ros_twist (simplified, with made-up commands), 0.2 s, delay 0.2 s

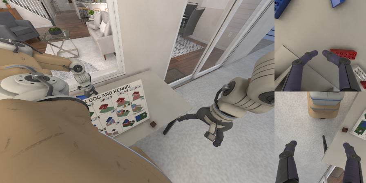R 345 -39 243, 0 0 -100, 0 100 0, 126, tips 0 -74 146, 0 74 147. L 172 576 60, -1 0 -100, 87 49 -1, 11, tips 0 14 146, 0 -14 147. Base. Head 42 48. Camera 80 57 639, 50 44 -75, 67 -74 0

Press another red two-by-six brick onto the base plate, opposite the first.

right_twist: {linear: {x: 0.000, y: 0.000, z: 0.000}, angular: {x: 0.00, y: 0.00, z: 0.00}}
right_gripper: {position: 0.126}
right_thumb: {thumb_x: 0.000, thumb_y: 0.000, thumb_z: 0.000}
right_index: {index_x: 0.000, index_y: 0.000, index_z: 0.000}
left_twist: {linear: {x: 0.000, y: 0.000, z: 0.000}, angular: {x: 0.00, y: 0.00, z: 0.00}}
left_gripper: {position: 0.012}
left_thumb: {thumb_x: 0.000, thumb_y: 0.000, thumb_z: 0.000}
left_index: {index_x: 0.000, index_y: 0.000, index_z: 0.000}
cmd_vel: {linear: {x: 0.000, y: 0.000}, angular: {z: 0.00}}
head: {pan: 0.00, tilt: 0.00}
